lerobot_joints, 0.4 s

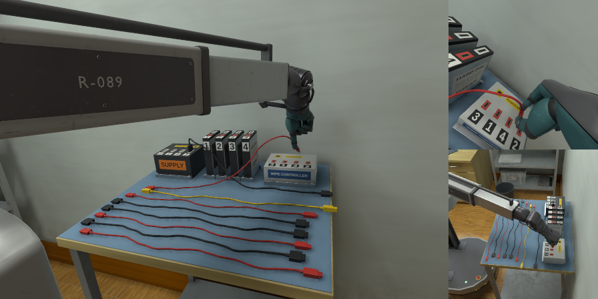R joints 22 84 229 16 -49 -28, 817 -246 122, 0 -1 -100, 100 -1 0, 0, tips 14 37 122, 16 63 122, 7 32 71, -7 29 64, -17 31 57. Torso joints 700. Base. Camera 1 -329 386, 88 35 -31, 34 -94 -9
{"j1.pos": 21.5, "j2.pos": 83.7, "j3.pos": 229.0, "j4.pos": 16.2, "j5.pos": -49.4, "j6.pos": -28.2, "grip.pos": 0, "thumb_x.pos": 14.0, "thumb_y.pos": 36.9, "thumb_z.pos": 121.8, "index_x.pos": 16.1, "index_y.pos": 63.4, "index_z.pos": 122.5, "middle_x.pos": 7.0, "middle_y.pos": 32.3, "middle_z.pos": 70.6, "ring_x.pos": -7.4, "ring_y.pos": 29.2, "ring_z.pos": 64.2, "little_x.pos": -16.8, "little_y.pos": 31.1, "little_z.pos": 56.9, "t1.pos": 700.2, "forward.pos": 0.0, "left.pos": 0.0, "turn_left.pos": 0.0}

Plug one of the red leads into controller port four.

{"j1.pos": 23.8, "j2.pos": 82.2, "j3.pos": 241.1, "j4.pos": 27.3, "j5.pos": -52.8, "j6.pos": -31.1, "grip.pos": 0, "thumb_x.pos": 15.5, "thumb_y.pos": 44.5, "thumb_z.pos": 119.2, "index_x.pos": 16.1, "index_y.pos": 56.7, "index_z.pos": 121.5, "middle_x.pos": 6.9, "middle_y.pos": 32.3, "middle_z.pos": 70.4, "ring_x.pos": -7.8, "ring_y.pos": 29.0, "ring_z.pos": 63.2, "little_x.pos": -15.7, "little_y.pos": 31.1, "little_z.pos": 57.6, "t1.pos": 700.2, "forward.pos": 0.2, "left.pos": 0.0, "turn_left.pos": 0.0}
